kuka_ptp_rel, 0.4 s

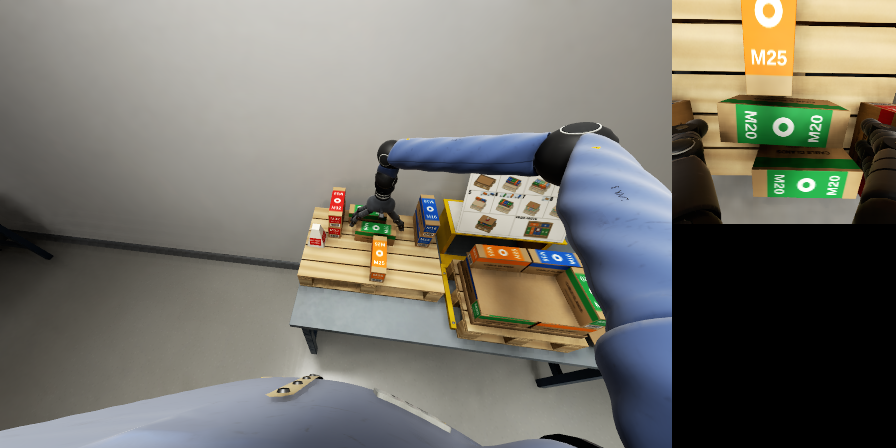R joints 85 17 -112 80 -66 -1 63, 818 -27 196, 0 0 -100, -2 100 0, 152, tips 0 -107 167, 15 106 168, -15 106 168. Torso joints 904. Base. Camera 135 11 995, 63 13 -77, 20 -98 0

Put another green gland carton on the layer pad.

PTP_REL {A1 -1.62, A2 -0.47, A3 -0.36, A4 -1.60, A5 1.08, A6 -0.77, A7 -1.00}
